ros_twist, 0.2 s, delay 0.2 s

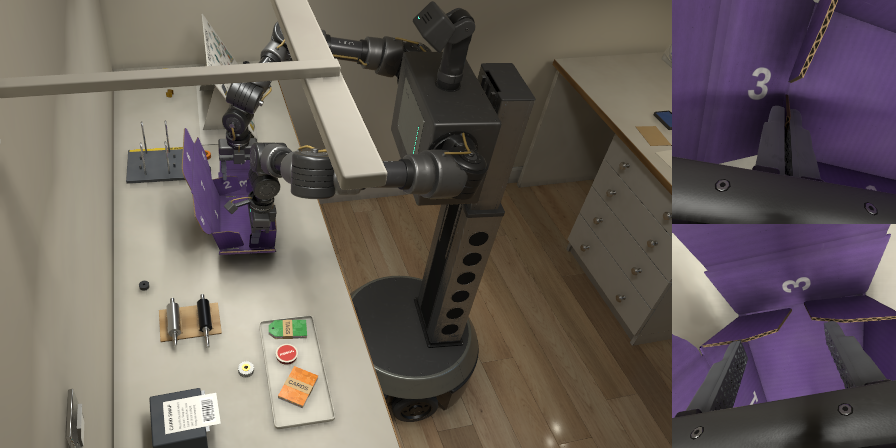R 599 -104 89, 3 0 -100, -100 -4 -3, 69. L 562 125 48, 13 0 -99, 5 -100 0, 2. Base. Camera 611 1418 1341, -15 -71 -69, -99 14 7

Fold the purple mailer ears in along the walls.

right_twist: {linear: {x: -0.001, y: 0.002, z: -0.002}, angular: {x: 0.00, y: 0.00, z: 0.00}}
right_gripper: {position: 0.070}
left_twist: {linear: {x: 0.000, y: 0.000, z: 0.000}, angular: {x: 0.00, y: 0.00, z: 0.00}}
left_gripper: {position: 0.004}
cmd_vel: {linear: {x: 0.000, y: 0.000}, angular: {z: 0.00}}
